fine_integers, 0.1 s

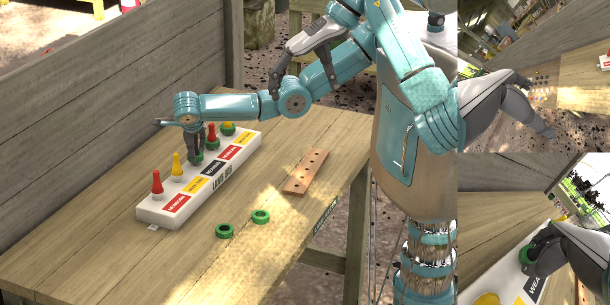R 557 -363 75, 1 0 -100, -48 -88 0, 39, tips 13 18 124, 24 73 125, 6 73 125. L 458 251 530, 0 0 -100, -100 0 0, 96, tips 15 12 123, 21 -106 124, 4 -106 125. Base. Camera 885 1430 1087, -20 -85 -48, -97 24 -2
55702,-36293,7531,-30431,7691,-100,3938,1286,1845,12406,2353,7306,12531,595,7261,12518,45793,25088,52993,22218,-22205,60,9600,1519,1199,12309,2118,-10566,12424,410,-10620,12530,0,0,0

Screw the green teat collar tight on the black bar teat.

55770,-36235,7562,-30232,8582,-6,2470,1783,3326,12210,2280,6684,12426,603,6729,12390,45840,25039,52982,22209,-22199,53,9600,1519,1199,12309,2118,-10566,12424,410,-10620,12530,2,-1,-1
